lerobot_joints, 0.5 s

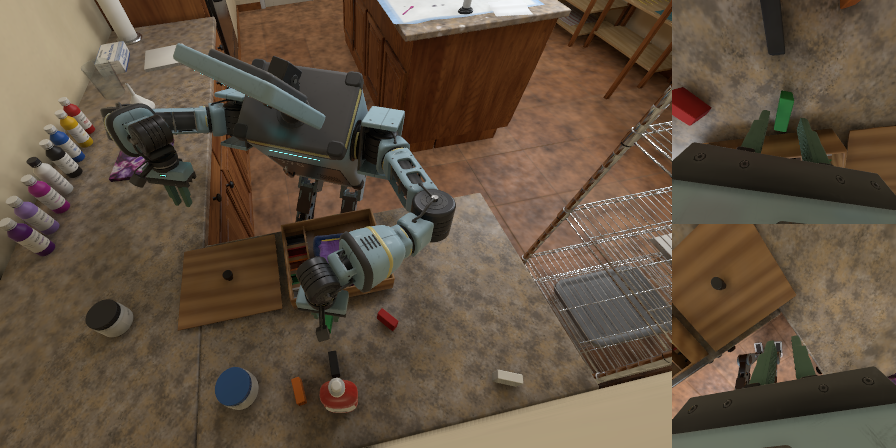R joints 143 49 -79 115 108 -105 60, 441 -221 1094, 16 0 -99, 16 -99 2, 22. L joints 134 38 -95 82 100 -95 52, 587 248 975, -1 0 -100, 15 -99 0, 40. Torso joints 361. Base. Camera 825 398 1763, -53 -23 -82, -32 95 -5
{"right_j1.pos": 143.2, "right_j2.pos": 49.4, "right_j3.pos": -79.0, "right_j4.pos": 115.0, "right_j5.pos": 107.5, "right_j6.pos": -105.0, "right_j7.pos": 59.5, "right_grip.pos": 20, "left_j1.pos": 133.8, "left_j2.pos": 38.3, "left_j3.pos": -95.4, "left_j4.pos": 81.6, "left_j5.pos": 100.1, "left_j6.pos": -94.8, "left_j7.pos": 52.0, "left_grip.pos": 36, "t1.pos": 360.6, "forward.pos": 0.0, "left.pos": 0.0, "turn_left.pos": 0.0}

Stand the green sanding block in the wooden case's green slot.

{"right_j1.pos": 143.3, "right_j2.pos": 49.4, "right_j3.pos": -78.9, "right_j4.pos": 115.0, "right_j5.pos": 107.6, "right_j6.pos": -105.1, "right_j7.pos": 59.5, "right_grip.pos": 20, "left_j1.pos": 131.9, "left_j2.pos": 38.7, "left_j3.pos": -97.5, "left_j4.pos": 82.6, "left_j5.pos": 99.6, "left_j6.pos": -91.2, "left_j7.pos": 52.9, "left_grip.pos": 36, "t1.pos": 360.2, "forward.pos": 0.0, "left.pos": 0.1, "turn_left.pos": 0.0}
